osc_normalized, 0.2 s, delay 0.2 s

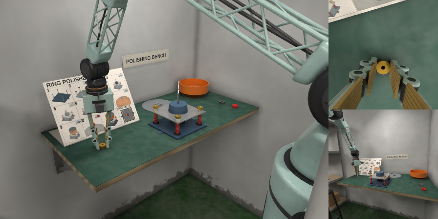R 858 124 26, 0 0 -100, -40 -92 0, 28. Base. Camera -85 608 625, 68 -62 -39, -67 -74 1

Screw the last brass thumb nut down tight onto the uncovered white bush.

[0.000, -0.065, 0.044, 0.000, 0.001, 0.056, 0.82, 0.000, 0.000, 0.000]
